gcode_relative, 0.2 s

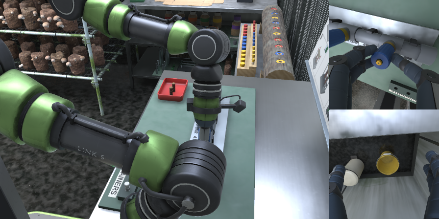R 625 -272 87, 0 0 -100, 100 0 0, 126, tips 0 -75 146, 12 74 147, -12 74 147. L 679 49 114, -3 31 -95, 6 -95 -31, 20, tips 0 19 144, 12 -19 146, -12 -19 146. Base. Camera 728 -549 617, -20 79 -58, 98 21 -4

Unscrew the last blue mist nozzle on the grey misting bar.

T2 G91 G1 X1.5 Y1.0 Z0.0 A0.0 B-0.2 C20.1 S5.8
